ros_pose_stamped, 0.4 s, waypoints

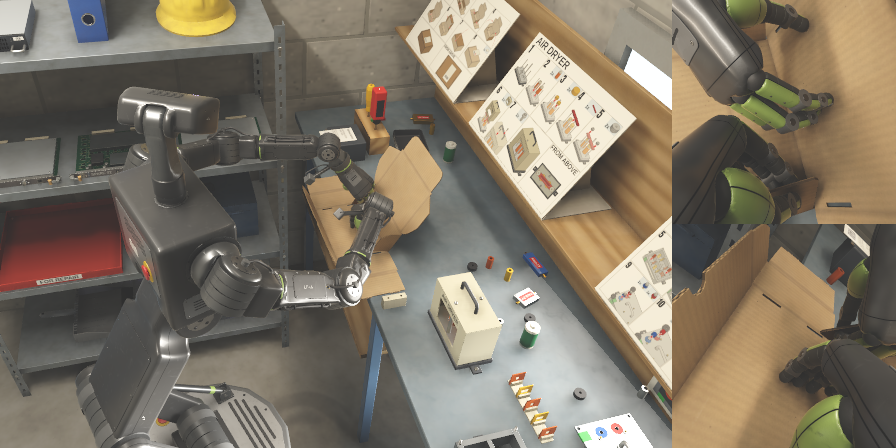R 573 62 867, 0 1 -100, 36 93 1, 76, tips 16 2 124, 21 90 126, 4 94 125, -12 95 122, -27 95 107. L 644 161 905, 44 32 -84, -19 95 26, 0, tips 15 -39 124, 20 -52 125, 5 -52 124, -12 -52 121, -28 -51 109. Base. Camera -280 -985 2121, 44 60 -67, 83 -56 4
right_pose: {position: {x: 0.5733, y: 0.0616, z: 0.8668}, orientation: {x: 0.185, y: 0.983, z: 0.005, w: 0.001}}
right_gripper: {position: 0.0755}
right_thumb: {thumb_x: 0.0159, thumb_y: 0.0016, thumb_z: 0.1244}
right_index: {index_x: 0.0209, index_y: 0.0899, index_z: 0.1260}
right_middle: {middle_x: 0.0044, middle_y: 0.0944, middle_z: 0.1250}
right_ring: {ring_x: -0.0124, ring_y: 0.0947, ring_z: 0.1216}
right_little: {little_x: -0.0272, little_y: 0.0948, little_z: 0.1071}
left_pose: {position: {x: 0.6439, y: 0.1614, z: 0.9055}, orientation: {x: -0.062, y: 0.957, z: 0.150, w: 0.242}}
left_gripper: {position: 0.0000}
left_thumb: {thumb_x: 0.0145, thumb_y: -0.0385, thumb_z: 0.1238}
left_index: {index_x: 0.0202, index_y: -0.0517, index_z: 0.1247}
left_middle: {middle_x: 0.0046, middle_y: -0.0520, middle_z: 0.1244}
left_ring: {ring_x: -0.0123, ring_y: -0.0520, ring_z: 0.1210}
left_little: {little_x: -0.0280, little_y: -0.0510, little_z: 0.1092}
base: {forward: 0.0000, left: 0.0000, turn_left: 0.000}

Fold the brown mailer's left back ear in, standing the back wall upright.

right_pose: {position: {x: 0.5714, y: 0.0574, z: 0.8512}, orientation: {x: 0.188, y: 0.982, z: -0.004, w: -0.001}}
right_gripper: {position: 0.0772}
right_thumb: {thumb_x: 0.0146, thumb_y: 0.0007, thumb_z: 0.1244}
right_index: {index_x: 0.0208, index_y: 0.0931, index_z: 0.1258}
right_middle: {middle_x: 0.0039, middle_y: 0.0938, middle_z: 0.1254}
right_ring: {ring_x: -0.0124, ring_y: 0.0946, ring_z: 0.1216}
right_little: {little_x: -0.0273, little_y: 0.0953, little_z: 0.1075}
left_pose: {position: {x: 0.6276, y: 0.1659, z: 0.8917}, orientation: {x: -0.109, y: 0.925, z: 0.086, w: 0.353}}
left_thumb: {thumb_x: 0.0169, thumb_y: -0.0559, thumb_z: 0.1163}
left_index: {index_x: 0.0198, index_y: -0.0432, index_z: 0.1213}
left_middle: {middle_x: 0.0049, middle_y: -0.0477, middle_z: 0.1227}
left_ring: {ring_x: -0.0124, ring_y: -0.0493, ring_z: 0.1201}
left_little: {little_x: -0.0279, little_y: -0.0509, little_z: 0.1092}
base: {forward: -0.0001, left: 0.0001, turn_left: 0.000}
